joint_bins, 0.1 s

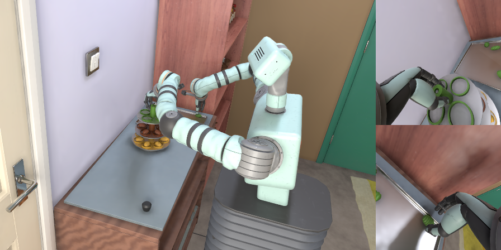R joints 43 93 -58 105 89 -103 160, 404 -549 52, 0 0 -100, -8 -100 0, 35, tips 13 15 105, 17 64 105, 3 63 105. L joints 98 2 -63 59 77 -82 81, 542 -215 186, -4 -10 -99, -92 39 0, 18, tips 13 -22 105, 18 -52 106, 4 -53 105. Torso joints 223. Base. Camera 94 1142 948, 18 -85 -50, -95 -27 12

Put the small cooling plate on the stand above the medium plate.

128 128 128 128 128 128 128 113 128 128 128 128 128 128 128 128 128 127 128 127 128 127 129 128 11 128 128 128 128 128 128 128 128 128 128 128 128 128
